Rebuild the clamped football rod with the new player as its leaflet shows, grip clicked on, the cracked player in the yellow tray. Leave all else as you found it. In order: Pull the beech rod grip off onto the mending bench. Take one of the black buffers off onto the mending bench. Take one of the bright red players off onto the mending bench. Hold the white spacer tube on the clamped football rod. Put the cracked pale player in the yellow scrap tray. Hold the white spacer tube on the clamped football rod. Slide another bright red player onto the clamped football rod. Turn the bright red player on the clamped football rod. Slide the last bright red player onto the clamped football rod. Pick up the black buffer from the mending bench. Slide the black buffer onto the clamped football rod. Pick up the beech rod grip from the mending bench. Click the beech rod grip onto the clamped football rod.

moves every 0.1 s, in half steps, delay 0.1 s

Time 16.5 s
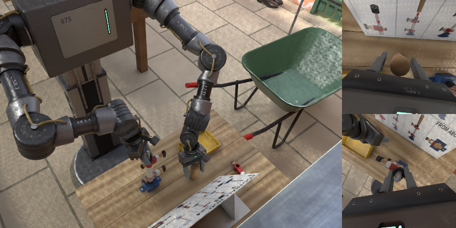C550 R483738392533594495485500401028e413657360 L531779400515594470411500455064e542675465

R500434502 L487440519500516500500
R500418502 L486428523498524498500
R500410502e509418494 L484424524498532500500
R496422501e505412493 L484428522500538500500
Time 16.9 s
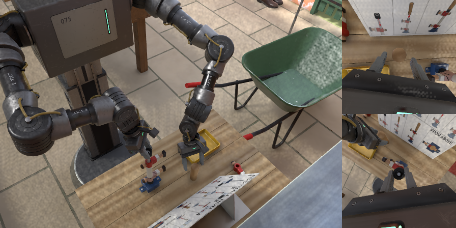C550 R483723392533594495485500401028e414646359 L528767404511594467405500469064e550666470

R488440500 L482430520500542500500
R469474500 L482436520500540500500
R449502498 L481436518500540500500
R435538501 L479440517500540500500e520450518
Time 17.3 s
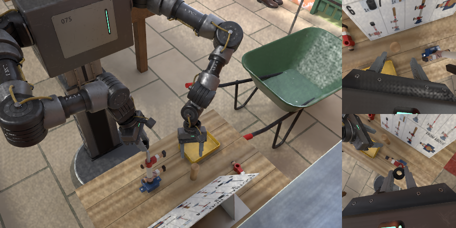C550 R478716392533594495484500401028e411637357 L525753408501594465400500497064e556655475

R438570504500502500500 L477442517498542500500e518450519
R448590506500506500500 L476442515498542500500
R459600508500512500500 L475444515500540502500
R467604509500514500500 L470448512500540502500
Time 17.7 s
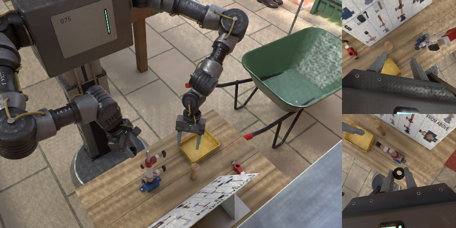C550 R467732393533594494481500402028e404650355 L520741411492593465403501525064e559646478

R473606508500516500500 L461450510500540502500
R477606507500516500500 L451458500500540500482
R479606508500516500500 L443466489498540500500
R482608510500516500500 L438476478498540502500
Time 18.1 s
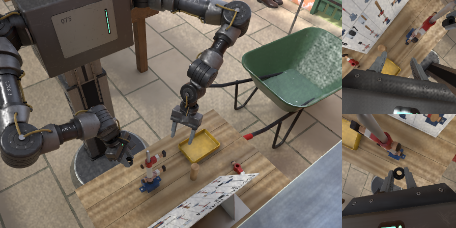C550 R462754395531594490470500405028e401668358 L511733411482593468414501551054e558640476

R486608509500516498500e483576528 L439482470500540502500
R488604511500516498500 L439492461500540500500
R487596509500514498500 L438506455500540500500
R489576508500510498500 L445514458498534502500
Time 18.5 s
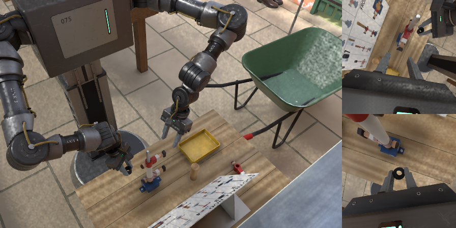C550 R460774397530594487460500408028e398682364 L499731404473593474431500573046e552639465

R491552506 L461516469498524502500
R496528503500502500500 L480512482500514500500
L493508493
L498502498500502500500
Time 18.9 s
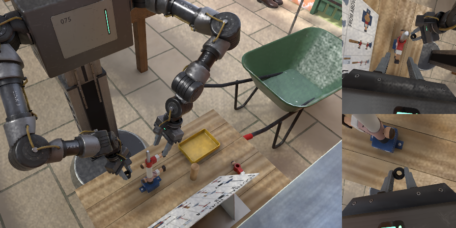C550 R459782397530594486458500409028e396687366 L493734400470593478440500580046e548641459

hold
hold
R500514502 L497510496
R500528502 L493524493e489512488
R498538502 L486544491
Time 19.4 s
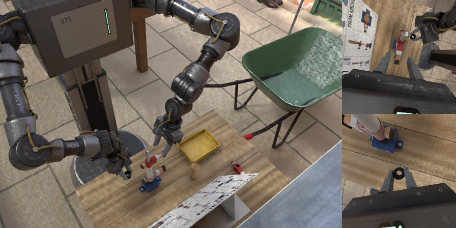C550 R459783398530594486458500409028e397688367 L493735399470593478441500580046e547642458

R500534500 L483552487
R500524500500500498500 L484548489
R500512500 L488536490
L493520495
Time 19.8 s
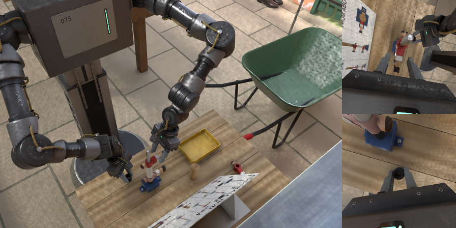C550 R459789398530594486458500409028e396690369 L490744397470593478441500581046e543649454

hold
hold
R498502500500500502526 L500500500498500500460
L500500500498500500460
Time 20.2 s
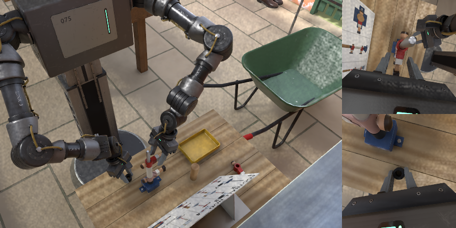C550 R459789398531594486457500410028e396690369 L489746397470593478441500581046e543650454

L500500500500500500460
L500498500500500500471
hold
hold
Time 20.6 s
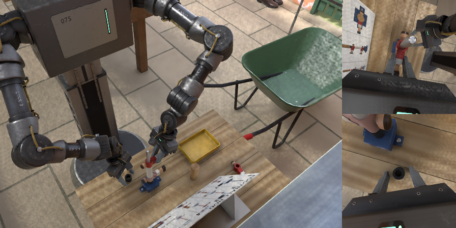C550 R458790398530594486457500410054e396690369 L489746397470593477441500581019e543650454

L500496500
L500486502
L500468502
L500438500
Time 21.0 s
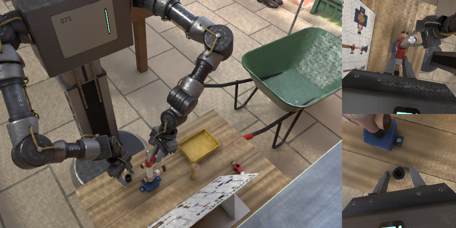C550 R458790398530594486457500410054e396690369 L489744397470593477441500581019e544648455

L500410500
L500392502
R500498502 L500388502
R498494502 L499404504502498500500e506428509
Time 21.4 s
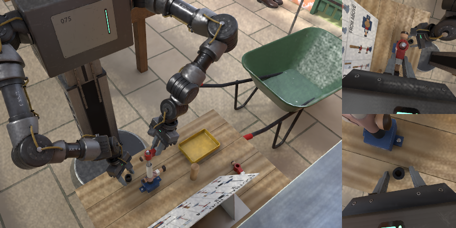C550 R458790398530594486457500410054e396690369 L489726397470593477441501580019e546634456

R496486503 L494430511502496500500e504442509
R492474502 L482468530500490500500
R489460504 L474504552500482500500
R493446506497498496500 L473542569500474502500
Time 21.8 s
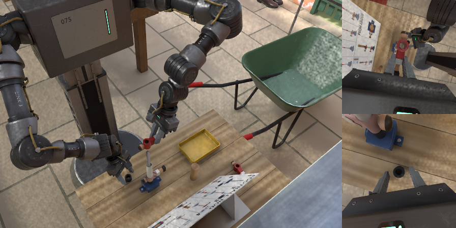C550 R457786398530594486457500410054e395689367 L487715400471593476437501577019e547628459

R503434504497494495500 L479570576500468502500
R516428501496488493500e503458477 L492590573500464502500
R527428494496486491494e510452478 L504598562500462500500
R535430491496484491500 L517604552500462500500
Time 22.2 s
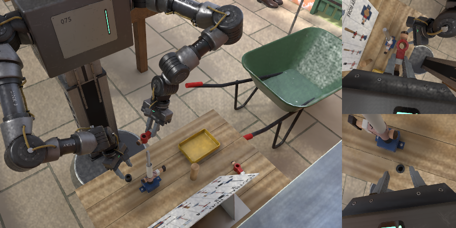C550 R459773399535593486462500407054e395681362 L484729415477593470421500561019e551642463

R539432490496484489500 L522608547500460500500
R543432489498484488500 L528608539500460500500
R546432487498482488500 L533610534500460500500e503588544
R546432487498484488500 L538612525500462500500
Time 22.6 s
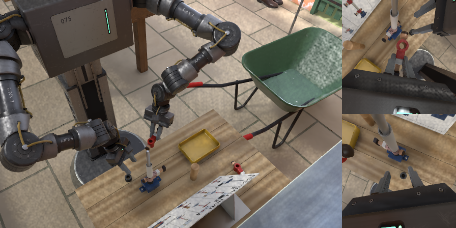C550 R467759396544589488473500404048e396673358 L489751423486593465407500537019e552661471

R542438487498486488500 L539610521500464498500
R536446489498488490500 L534606518500468498500
R531456490499490494500 L529598514498472500500
R521470494499494496500 L520572508498480500500
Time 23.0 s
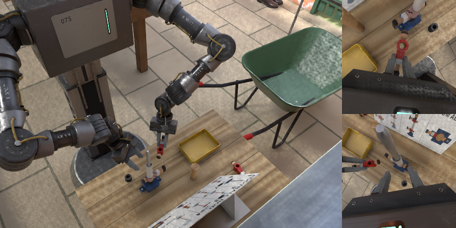C550 R475747394551586491482500402048e397666356 L496773427495593463401500514019e550677479

R513482495 L511548506498488500500
R505492497500498498500 L502522500500494500500
L500508500500498500500
hold
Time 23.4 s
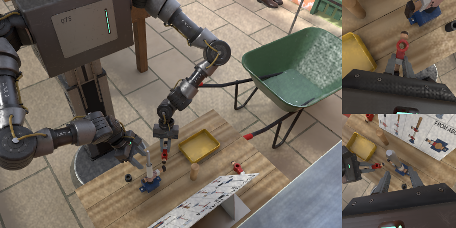C550 R477744393552585492485500401048e397664356 L498782428497593463400500506019e548681481

hold
hold
R506510501 L498512500
R514522499 L498526500
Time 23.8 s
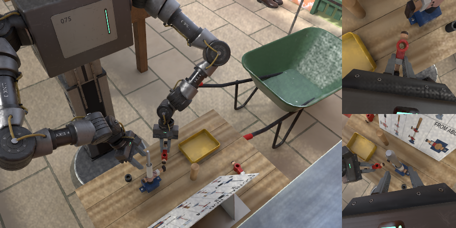C550 R477744393552585492485500401048e397665356 L498782428498593462400500506019e548682481

R524538497 L498534500
R530548496 L500530500e487516495
R526544497 L500522500
R520532498 L500512500
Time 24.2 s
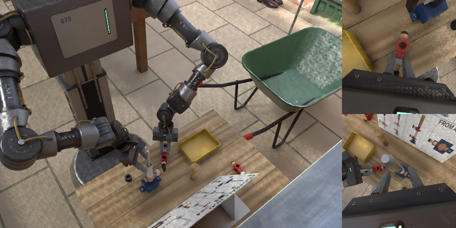C550 R482752392552585492485500401048e400670359 L498788428498593462400500506019e546685481

R510514498
hold
hold
R500500500500500500460 L498502500500500500527
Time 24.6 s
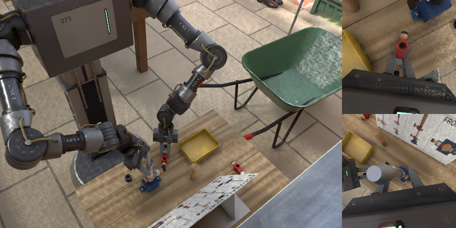C550 R484755392552585492485500401048e401672360 L498789428498593463400500506019e545685480

R500500500500500500460
R500500500500500500460
R500500500500500500469
hold
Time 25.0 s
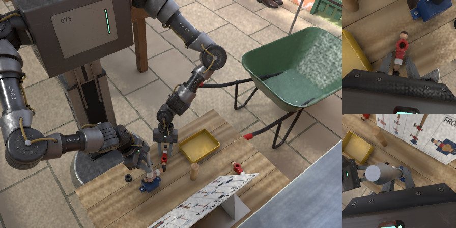C550 R484755392552585492485500401023e401672360 L498789428498593463400500506046e545685480

hold
R500498500 L500498502
R500486500 L501492504
R500470500 L502480508
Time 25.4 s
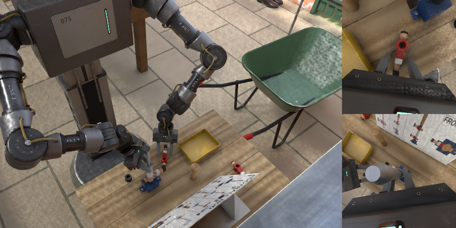C550 R484754392552585492485500401023e401671360 L498788429498593463400500506046e546685481

R500442500e510458488 L500462512498504500500
R500418502e513438481 L501448514496510501500
R500398502e517424482 L500442502496520501500
R500390500e517418484 L499446486494528501500
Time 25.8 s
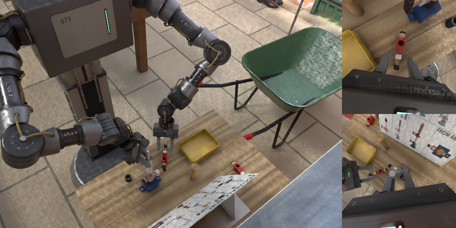C550 R484739392553585492485500401023e403661356 L498779430495592461401500513046e550679483

R500386500e518414488 L499452474492532502500
R500384500e519406492 L500458469492534502500
R500384500e515402495 L501462465492534502500
R500390500e511406496 L499468464493534504500
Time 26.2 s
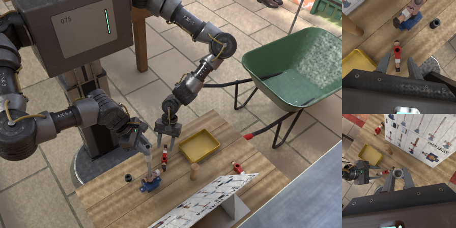C550 R484717392553585492485500401023e405643354 L498771424485590459406500535046e554671482

R500404500e506418501 L496474462493532504500
R501424494 L494478460493532504500
R503444467 L495482456493532504500
R507460435 L495486454495534505500
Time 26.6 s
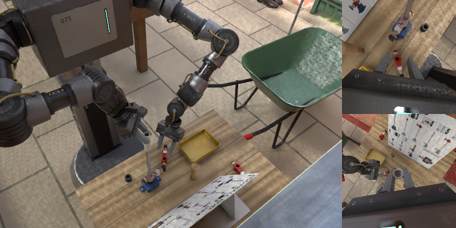C550 R484701390552585491485499401023e405630354 L497766417473587459417501555046e554667478

R512480410 L492490453495534505500
R516494397 L492492451495532505500
R517504394 L492496451495532505500
R516508405 L494498452495530505500
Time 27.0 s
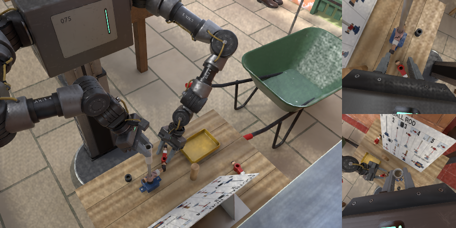C550 R487699371552585492485500401023e396631351 L495765407461585464431500573046e551665471

R510508429 L494498460495524505500
R507504456 L494498471496516503500
R504502479 L497500484
R501500494
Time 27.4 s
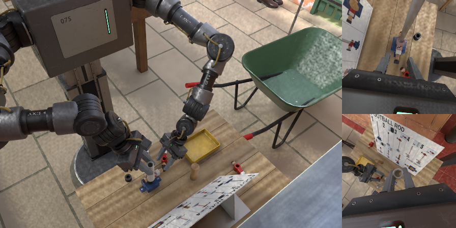C550 R489700360552585492485500401023e394632350 L494764400455583467441500581046e547664465

L500500502500500500500
hold
hold
L495512495
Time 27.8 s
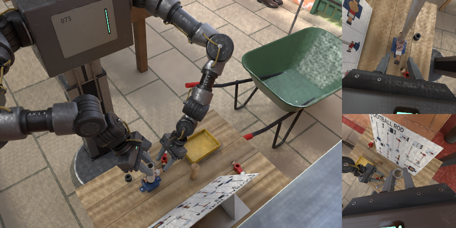C550 R489700360552585492485500401023e394632350 L494764401455583467441500581046e547664465

L490524492
L479538486
L476546480
L476544482
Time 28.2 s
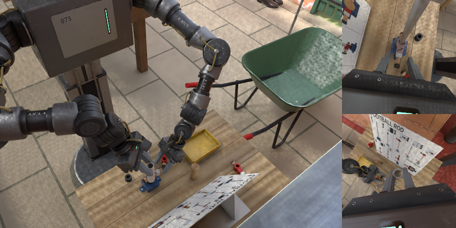C550 R489700360552585492485500401023e394632350 L491771398455583467441500581046e543670462

L483532487
L491516494
hold
hold
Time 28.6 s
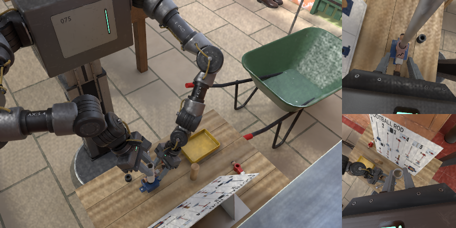C550 R489700360552585492485500401023e394632350 L489775396455583467441500581046e539674461

L500500500500500500460
L500500500500500500460
L500500500500500500460
L500500500500500500465
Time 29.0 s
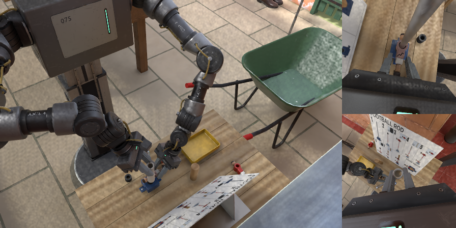C550 R489700360552585492485500401023e394632350 L489776396455583467441500581020e539674461

hold
hold
L500498502
L500486500
L500470500500502500500
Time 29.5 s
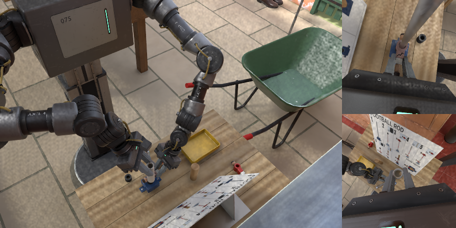C550 R489700360552585492485500401023e394632350 L489775396455583467441500581019e539673461

L502440500500506500500
L502414500500510500500
L504394497500514500500e529416494
L504386497500516502500e527406494
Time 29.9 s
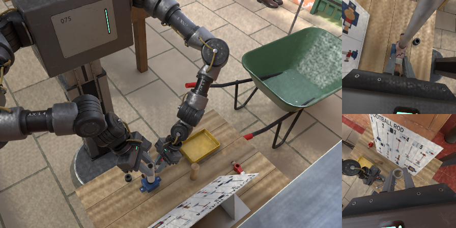C550 R489700360552585492485500401023e394632350 L489760396454583469446501584019e544662460

L504380497500516502500
L502382498500516502500
L504380497500516500500
L502382498500516500500
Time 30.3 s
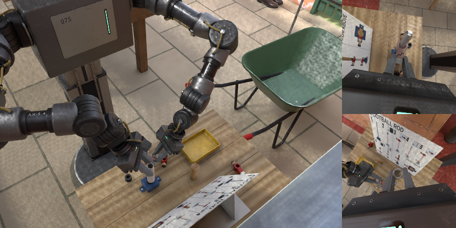C550 R489700360552585492485500401023e394632350 L489737395450583474455501589019e548644460

L502388498502516500500
L504398499502514502500
L509422506500508502500
L518448517
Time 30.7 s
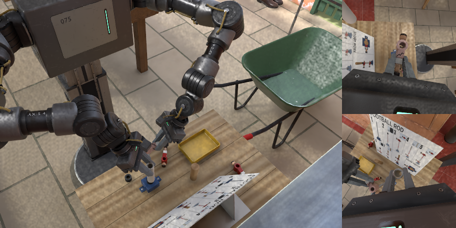C550 R488700360552585492485500401023e394632350 L490717395448583479463500593019e550629462

L538482537500498500500
L558510556500496500500
L571538567500494500500e538514566
L571556567500494500500
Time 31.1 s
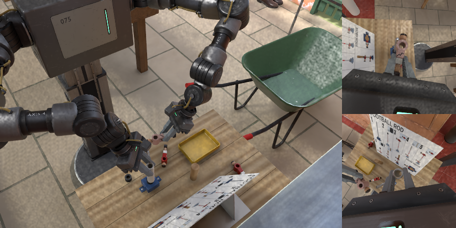C550 R488700360552585492485500401023e394632350 L500717405449583478461500592019e556628472

L566570564500492500500
L563578561500492500500
L562582557500490500500
L560584555500490500500e520564557
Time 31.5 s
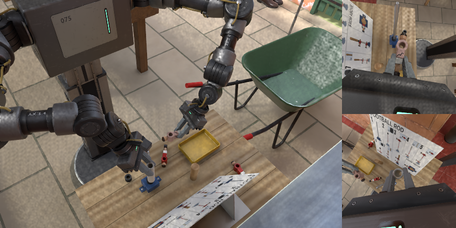C550 R489700360552585492485500401023e394632350 L513732417450583475456500590019e562637484

L558586554500492500500e513564556
L555588552500492500500
L555588550500490500500
L553590551500490500500
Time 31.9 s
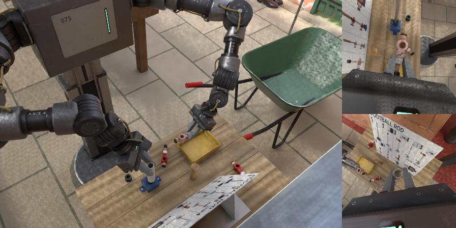C550 R489700360552585492485500401023e394632350 L525750427451583472451500587019e564649493

L555590550500492498500
L553588551500492498500
L553584549
L548574545500494500500
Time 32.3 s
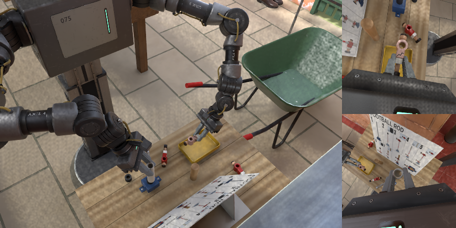C550 R489700360552585492485500401023e394632350 L535767437453583470446500584019e563660499

L537554533
L523534522500496500500
L510516510
hold
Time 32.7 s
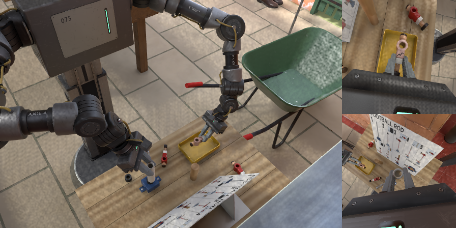C550 R489700360552585492485500401023e394632350 L541776442453583469444500583019e562665501

hold
hold
L500508500
L500522498
L498540498500498500500
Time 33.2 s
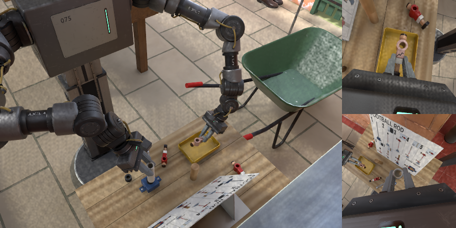C550 R489700360552585492485500401023e394632350 L541778442453583469444500583019e561667500

L498550498
L498546500
L500532498500498498500
L500518498
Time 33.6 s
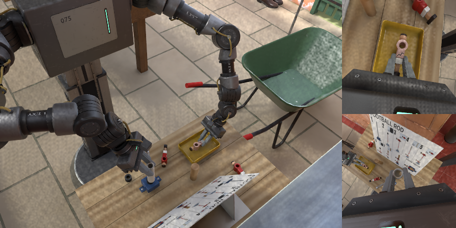C550 R489700360552585492485500401023e394632350 L541786441454583468443500582019e557674497

L498510500500500500527
hold
L500502500500500500500
hold
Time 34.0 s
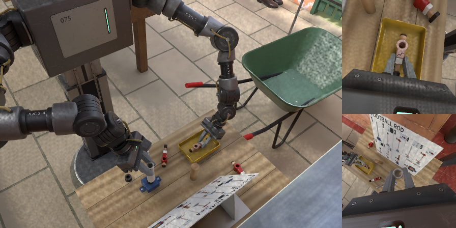C550 R488700360552585492485500401023e394632350 L541788442454583468443500582036e557675497

hold
hold
L500496502
L502484502
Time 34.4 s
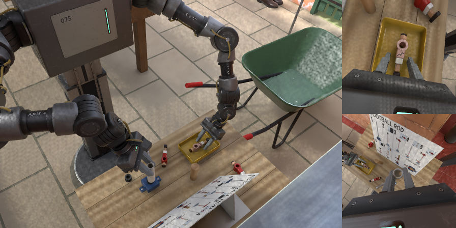C550 R489700360552585492485500401023e394632350 L541787442454583468443500582046e557675497

L505470503500498500506
L510454500498488502500
L516446497496478503500
L524452487496468503500
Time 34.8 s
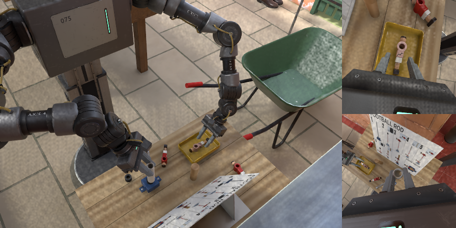C550 R489700360552585492485500401023e394632350 L543780441456582464437500578052e561669502

L530464478497462505500
L533476471495458505500
L535484471495458505500
L535488471495458503500
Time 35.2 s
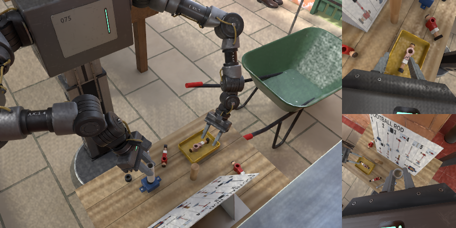C550 R489700360552585492485500401023e394632350 L549774436465580451418500558052e562668510

L537492470495458503500
L535494471493458504500
L535498472492458502500e496514511
L536500474492458502500
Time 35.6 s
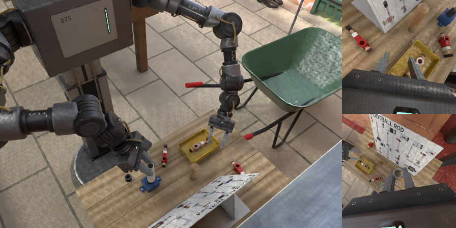C550 R489700360552585492485500401023e394632350 L556773430480577440405500532052e561671513

L536502474494458501500
L536504474494458501500
L536504474494458499500
L538504474494458499500
